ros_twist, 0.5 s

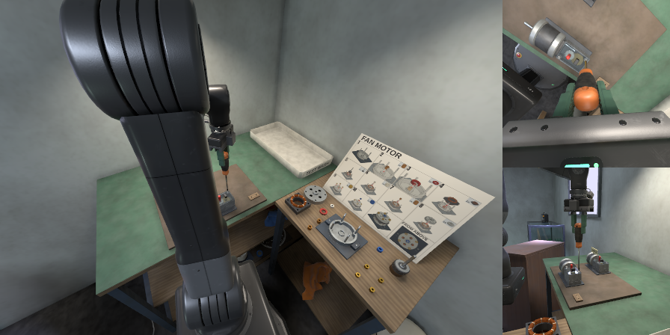R 446 -121 1102, 0 0 -100, 80 -60 0, 31. Camera -91 -29 1528, 71 -26 -66, -35 -94 0

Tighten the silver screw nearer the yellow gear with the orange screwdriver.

twist: {linear: {x: -0.004, y: 0.000, z: 0.000}, angular: {x: -0.01, y: 0.00, z: -2.18}}
gripper: {position: 0.000}
